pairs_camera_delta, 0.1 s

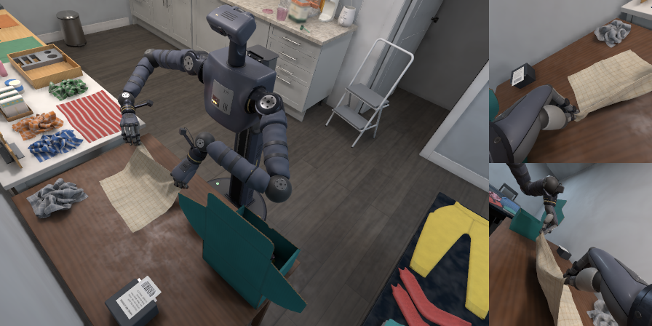R -477 -92 1296, 13 98 17, 33 12 -93, 0, tips 15 43 125, 21 52 126, 5 47 126, -13 47 122, -28 49 110. L -257 71 1171, -17 50 85, 68 -57 47, 0, tips 15 -48 124, 25 -50 126, 3 -48 125, -13 -47 121, -27 -49 109. Base. Camera 1057, 11 -70 -71

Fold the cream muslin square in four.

R: position x=+0 y=+2 z=+4 rotation rx=+0.1 ry=+0.0 rz=+0.4 thumb thumb_x=+3 thumb_y=+27 thumb_z=-11 index index_x=-1 index_y=-17 index_z=-7 middle middle_x=+0 middle_y=-6 middle_z=-3 ring ring_x=+0 ring_y=+0 ring_z=+0 little little_x=+0 little_y=+1 little_z=+0 | L: position x=-1 y=+2 z=+0 rotation rx=-0.1 ry=+0.0 rz=+0.0 thumb thumb_x=+3 thumb_y=-20 thumb_z=-9 index index_x=-6 index_y=+13 index_z=-6 middle middle_x=+2 middle_y=+6 middle_z=-3 ring ring_x=+0 ring_y=+0 ring_z=+0 little little_x=+0 little_y=+0 little_z=+0
